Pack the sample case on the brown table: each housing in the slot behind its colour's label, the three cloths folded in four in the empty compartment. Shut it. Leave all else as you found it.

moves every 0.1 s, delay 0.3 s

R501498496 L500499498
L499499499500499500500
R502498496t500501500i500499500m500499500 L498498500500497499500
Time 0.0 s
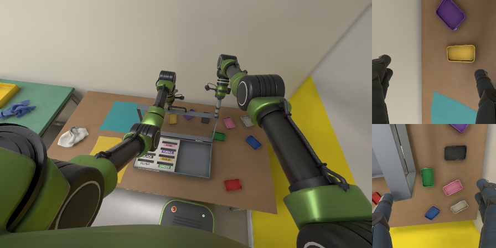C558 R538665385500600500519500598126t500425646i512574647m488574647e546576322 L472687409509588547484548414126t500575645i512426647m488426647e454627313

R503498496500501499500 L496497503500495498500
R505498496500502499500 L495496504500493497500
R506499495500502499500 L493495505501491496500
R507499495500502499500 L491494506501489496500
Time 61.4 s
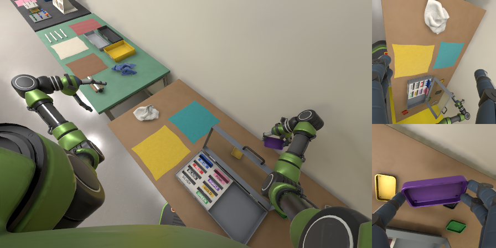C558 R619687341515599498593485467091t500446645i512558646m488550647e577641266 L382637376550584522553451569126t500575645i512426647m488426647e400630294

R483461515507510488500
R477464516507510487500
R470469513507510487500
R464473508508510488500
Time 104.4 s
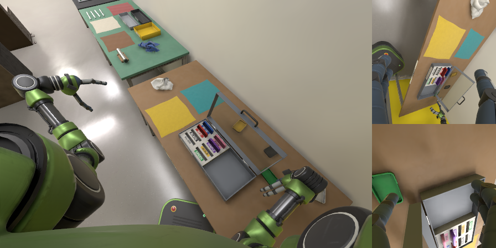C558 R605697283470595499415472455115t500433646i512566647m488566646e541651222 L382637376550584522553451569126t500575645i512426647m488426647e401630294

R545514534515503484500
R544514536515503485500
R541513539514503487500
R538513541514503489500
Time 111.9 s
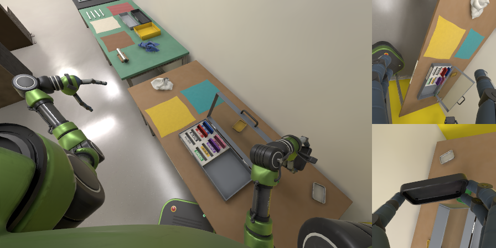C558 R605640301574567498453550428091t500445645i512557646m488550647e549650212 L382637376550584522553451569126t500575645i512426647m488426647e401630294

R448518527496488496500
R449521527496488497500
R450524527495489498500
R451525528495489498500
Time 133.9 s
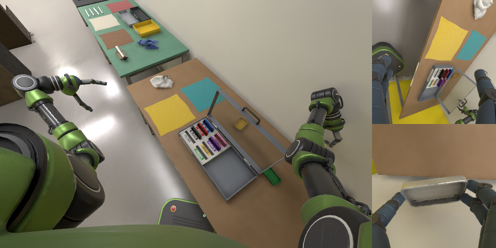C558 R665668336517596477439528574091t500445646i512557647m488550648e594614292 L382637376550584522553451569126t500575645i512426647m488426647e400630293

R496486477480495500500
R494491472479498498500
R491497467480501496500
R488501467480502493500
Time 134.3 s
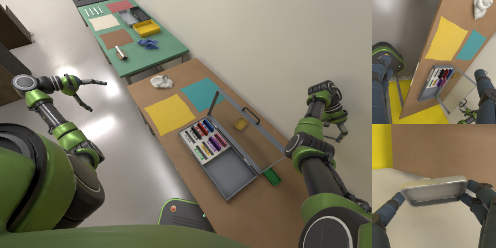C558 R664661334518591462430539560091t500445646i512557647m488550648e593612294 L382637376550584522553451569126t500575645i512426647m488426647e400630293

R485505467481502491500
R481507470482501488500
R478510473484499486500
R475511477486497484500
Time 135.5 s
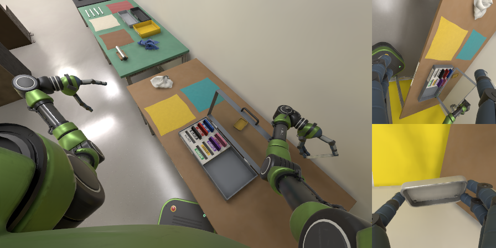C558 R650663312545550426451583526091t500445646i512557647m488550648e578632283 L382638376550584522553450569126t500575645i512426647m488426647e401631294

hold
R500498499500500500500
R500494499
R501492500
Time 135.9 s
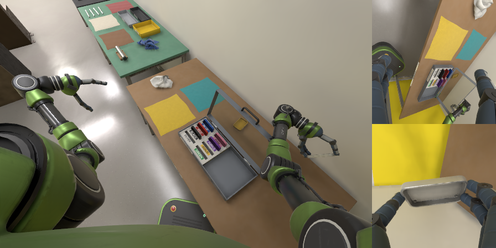C558 R649662312546550427451583526091t500445646i512557647m488550648e577632282 L382637376550584522553451569126t500575645i512426647m488426647e400630294

R501490500
hold
hold
hold
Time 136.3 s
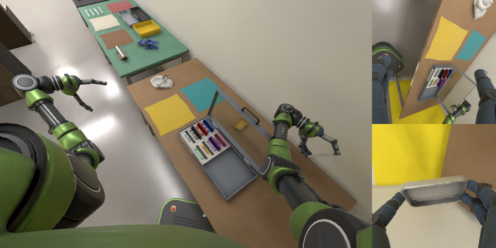C558 R650661312546550427451583526091t500445646i512557647m488550648e577632282 L382637376550584522553451569126t500575645i512426647m488426647e400630294

hold
R500494498
R500488499
R500481499
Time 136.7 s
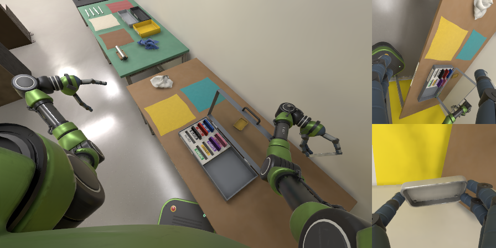C558 R650659312546550426451583526091t500445646i512557647m488550648e577632281 L382637376550584522553451569126t500575645i512426647m488426647e400630293

R498476500
R493472503501499501500
R487470506502497503500
R478470510503495504500
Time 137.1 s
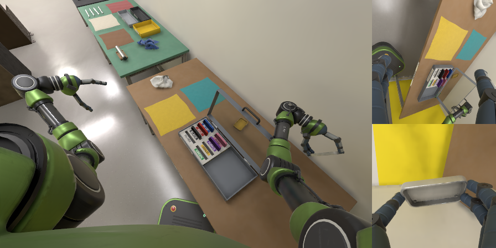C558 R650655312546550427451583526091t500445646i512557647m488550648e576633281 L382637376550584522553451569126t500575645i512426647m488426647e400630293

R470470512503494504500 L500499499
R463471514502493502500
R458472513500492501500
R454474513498490498500
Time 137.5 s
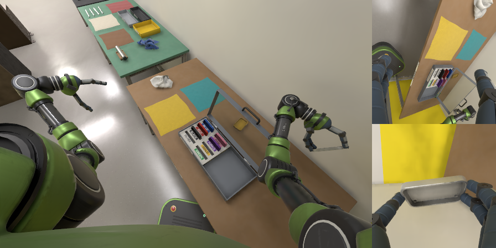C558 R645646315546553429448581527091t500445646i512557647m488550648e574634280 L382637376550584522553451569126t500575645i512426647m488426647e400630293

R450476513496488495500
R447479513493487493500
R445482512491486492500
R445485510490485492500
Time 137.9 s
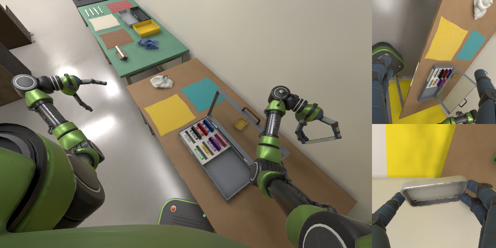C558 R631636320553554435444580522091t500445646i512557647m488550648e566637279 L382637376550584522553451569126t500575645i512426647m488426647e400630294

R445487509490485493500
R447490507489484494500
R448493506489484495500
R450496506488483496500
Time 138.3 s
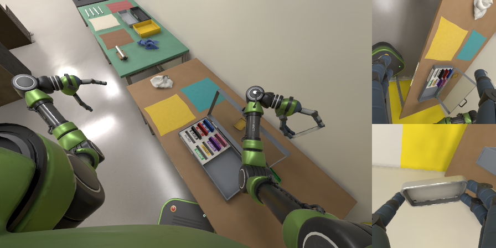C558 R612629325568543441450586505091t500445646i512557647m488550648e556640275 L382637376550584522553451569126t500575645i512426647m488426647e401630294

R452499506488483497500
R453503506488483498500
R455507506489483499500
R457511505489483499500
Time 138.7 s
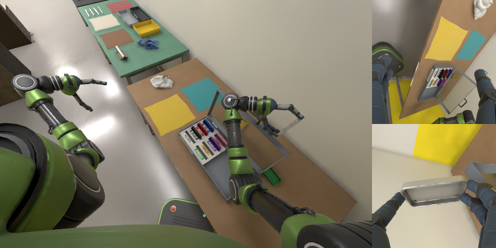C558 R593625328582531451457589483091t500445646i512557647m488550647e548644268 L382637376550584522553451569126t500575645i512426647m488426647e401630294

R459513505488483500500
R461516505488483500500
R462518505488483501500
R464521505488483501500
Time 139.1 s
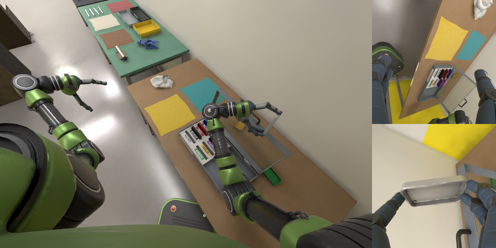C558 R577627331591523466465586462091t500445646i512557647m488550647e543646261 L382637376550584522553451569126t500575645i512426647m488426647e401630294

R465522505488483501500
R466524506488483502500
R466525506488484502500
R466525506487484502500
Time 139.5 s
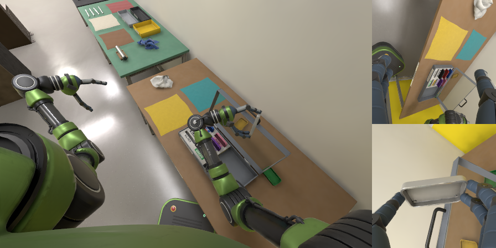C558 R561635334597519485476577441091t500445646i512557647m488550647e540648254 L382637376550584522553451569126t500575645i512426647m488426647e401630294

R467526505487484501500
R467526505486484501500
R468526505486484501500
R468526506487484501500
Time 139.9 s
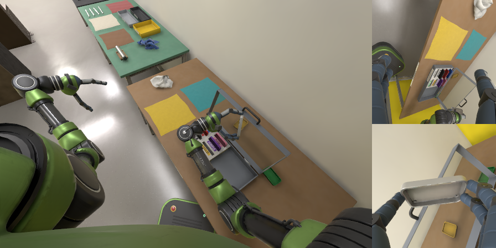C558 R550642337598519500487568428091t500445646i512557647m488550647e539649251 L382637376550584522553451569126t500575645i512426647m488426647e401630294

R468527506487484501500
R468527506487484502500
R468528505486484502500
R468529506486484502500
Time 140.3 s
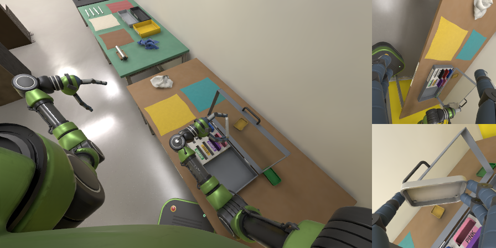C558 R538652340596521516502554416091t500445646i512557647m488550647e538649248 L382637376550584522553451569126t500575645i512426647m488426647e401630294

R468529507486484502500
R467531509486485502500
R466532511486485501500
R466534514486487500500
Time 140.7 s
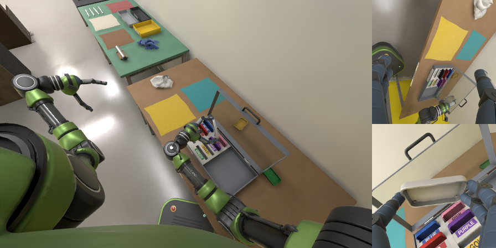C558 R525664343591527532520538410091t500445646i512557647m488550647e537649246 L382637376550584522553451569126t500575645i512426647m488426647e401630294

R467534516486488500500
R470534517486490499500
R472533517486491499500
R475531515487492499500
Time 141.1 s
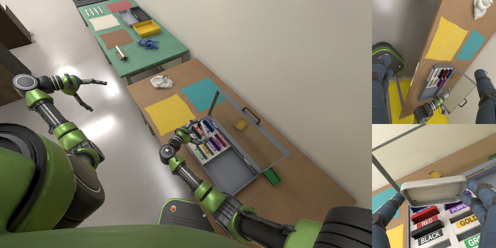C558 R514674347585533541535524409091t500445646i512557647m488550647e534649248 L382637376550584522553451569126t500575645i512426647m488426647e401630294

R479528514489493499500
R485526510491495499500
R490524507493497499500
R494520503496498500500
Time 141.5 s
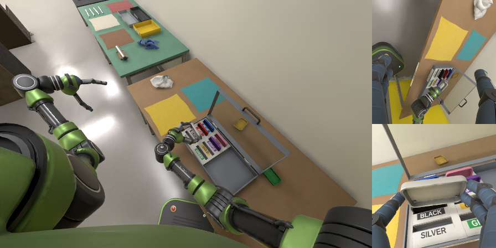C558 R502688354581539544546506411091t500445646i512557647m488550647e525644256 L382637376550584522553451569126t500575645i512426647m488426647e401630294

R497516501
R499509500
R501504499
hold
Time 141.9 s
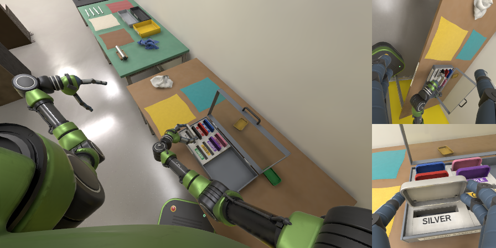C558 R498696357580541544549498413091t500445646i512557647m488550647e521642260 L382637376550584522553451569126t500575645i512426647m488426647e401631294

hold
hold
hold
R501501499499500501500
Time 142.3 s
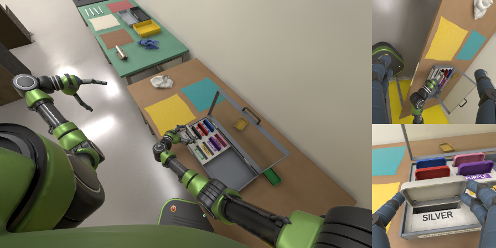C558 R498698357579542544550498413091t500445646i512557647m488550647e520641261 L382637376550584522553451569126t500575645i512426647m488426647e401631294

R501503499499500502500
R501505499
R501505499500500502500
R501505499
R501505499
R501505499
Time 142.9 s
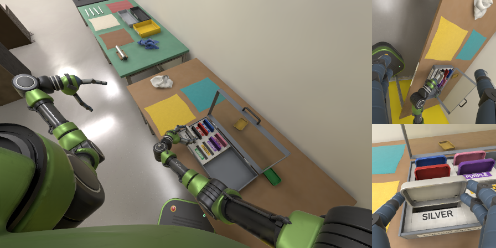C558 R498700357579544544550498413091t500445646i512557647m488550647e520641261 L382637376550584522553451569126t500575645i512426647m488426647e401631294

R501505499
R501505499
R501506498
R501506498
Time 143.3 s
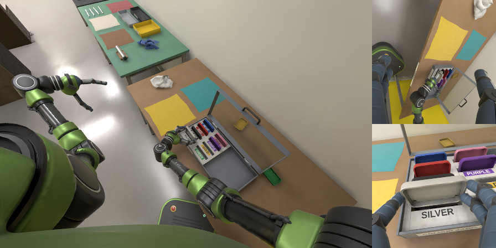C558 R498702357578544544550499413091t500445646i512557647m488550647e519640262 L382637376550584522553451569126t500575645i512426647m488426647e401631294

R501505498
R501505499
R500505499
R500505499
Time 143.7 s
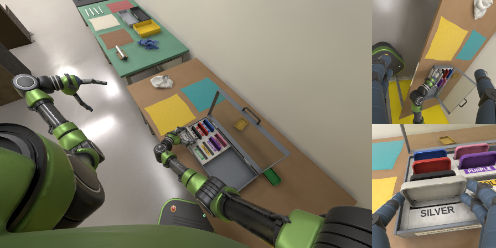C558 R498704357578544544550499413091t500445646i512557647m488550647e518639263 L382637376550584522553451569126t500575645i512426647m488426647e401631294

R500505499
hold
hold
hold
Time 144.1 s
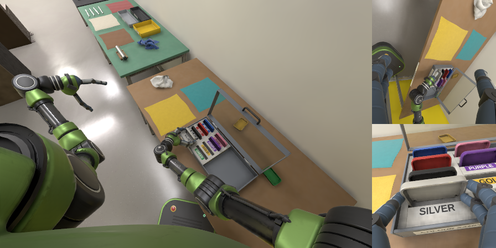C558 R498707357578544544550499413091t500445646i512557647m488550647e517638265 L382637376550584522553451569126t500575645i512426647m488426647e401631294

hold
hold
hold
R502499498
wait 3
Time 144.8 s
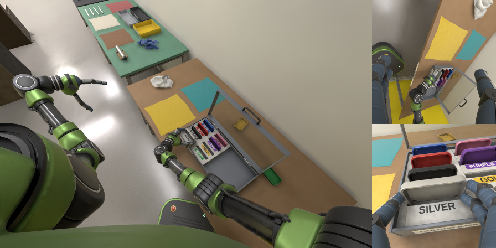C558 R498707357578544544550499413091t500445646i512557647m488550647e516638265 L382637376550584522553451569126t500575645i512426647m488426647e401631294

R501499499t500507501i500489501
Rt500502501i500496501
Rt500499500i500501500
Rt500498500i500502500m500503500
Rt500497500i500503500m500504500
Rt500496500i500504500m500505500
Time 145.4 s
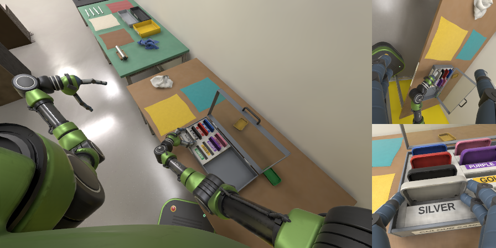C558 R498707357578544544550499413093t500444646i512558647m488550648e517638265 L382637376550584522553451569126t500575645i512426647m488426647e401631294

Rt500494500m500509500
Rm500508500
Rm500506499
Rm500503499
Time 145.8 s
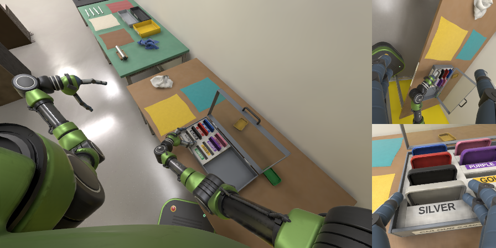C558 R498707357578544544550499413100t500441646i512561647m488554648e517638265 L382637376550584522553451569126t500575645i512426647m488426647e401631294

Rm500502499
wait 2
R501495498m500501500
R500490498
R499485497
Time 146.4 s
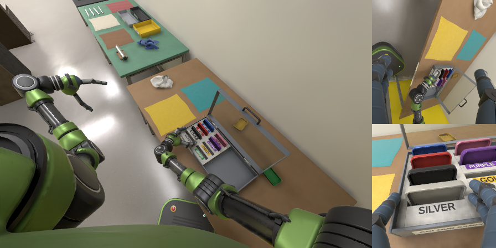C558 R498707357578544544550499413108t500437646i512562647m488562647e517638265 L382637376550584522553451569126t500575645i512426647m488426647e401631294

R498482497
R499479496
R501478495501501501500
R505479491502503502500
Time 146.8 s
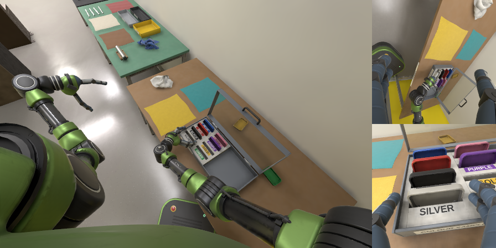C558 R498704357578545544550499413109t500437646i512562647m488563647e518639263 L382637376550584522553451569126t500575645i512426647m488426647e401631294

R510482487503506503500
R515485484504509503500
R518489482505511504500
R520491481506512504500
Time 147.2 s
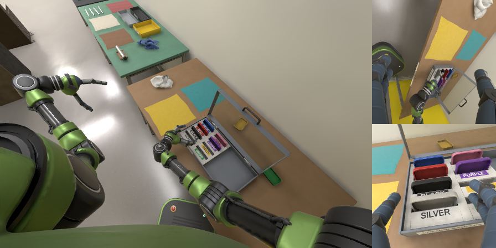C558 R498697355578545543548501412109t500437646i512562647m488563647e522642259 L382637376550584522553451569126t500575645i512426647m488426647e401631294

R522491479506512505500
R523491477507513505500
R524491476507514506500
R526491474507514506500
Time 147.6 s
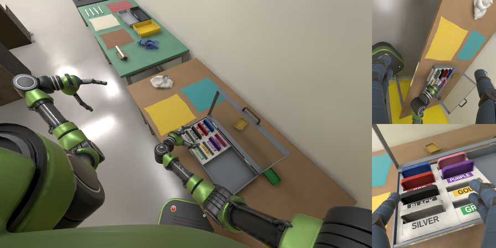C558 R504693349581547535536509407109t500437646i512562647m488563647e526645255 L382637376550584522553451569126t500575645i512426647m488426647e401630294

R527490474507515506500
R528491472507516507500
R529491472508516507500
R530491471508517508500
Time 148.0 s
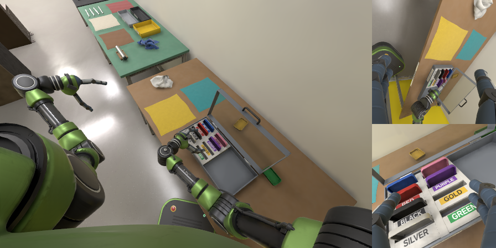C558 R513690340582551526519519404109t500437646i512562647m488563647e531647250 L382637376550584522553451569126t500575645i512426647m488426647e401630294

R532492471507517508500
R532492471507518508500
R533493470507518508500
R534493470507519508500
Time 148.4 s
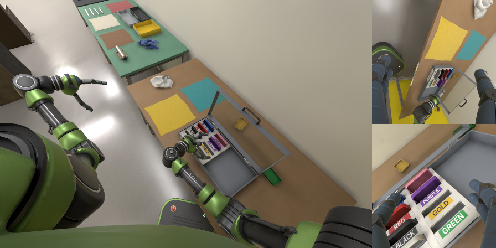C558 R523687330581557515497529404109t500437646i512562647m488563647e537650245 L382637376550584522553451569126t500575645i512426647m488426647e401630294

R534493470507519509500
R535494471507519509500
R535494471507520509500t500499500i500501500
R535494471506520508500
